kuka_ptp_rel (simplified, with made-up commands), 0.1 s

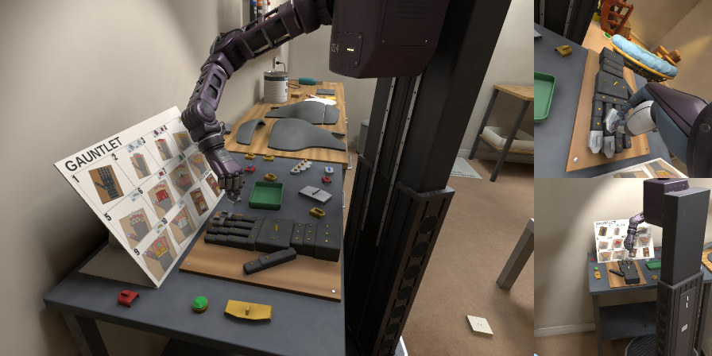R joints 61 36 -101 93 103 -48 -76, 360 -41 108, 0 0 -100, -49 87 0, 2, tips 13 28 105, 14 50 106, 6 37 55, -8 35 49, -18 34 44. Torso joints 831. Base. Camera 465 569 478, -27 -84 -47, -95 30 2

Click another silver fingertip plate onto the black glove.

PTP_REL {A1 0.07, A2 -5.11, A3 0.68, A4 -8.57, A5 1.76, A6 -6.34, A7 -8.58}
GRIP(0.0)
